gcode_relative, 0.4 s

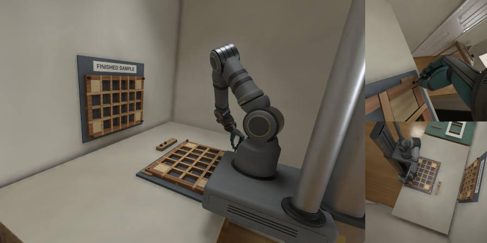R 162 -334 873, 0 0 -100, -88 -48 0, 7, tips 13 30 104, 20 48 105, 5 50 105. Base. Camera 71 606 1236, 39 -88 -27, -90 -43 9

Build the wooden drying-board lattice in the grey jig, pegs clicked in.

G91 G1 X2.3 Y-1.4 Z-12.1 A0.2 B2.7 C0.5 S0.0
